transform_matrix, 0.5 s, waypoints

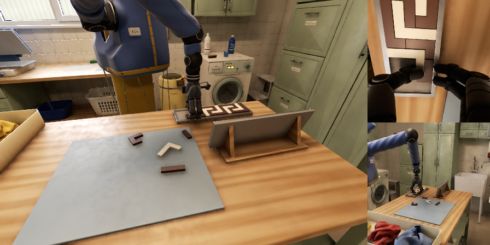R 639 -14 28, 2 -1 -100, 91 -42 2, 19, tips 0 -22 159, 15 20 160, -15 20 160. Camera 1202 -486 430, -69 51 -52, 60 80 -1
matrix: 0.420 0.907 0.019 0.639 0.907 -0.420 -0.014 -0.014 -0.004 0.023 -1.000 0.028; gripper: 0.019; thumb: 0.000 -0.022 0.159; index: 0.015 0.020 0.160; middle: -0.015 0.020 0.160

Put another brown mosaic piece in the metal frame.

matrix: 0.420 0.907 0.019 0.639 0.908 -0.420 -0.013 -0.037 -0.004 0.023 -1.000 0.050; gripper: 0.020; index: 0.015 0.021 0.160
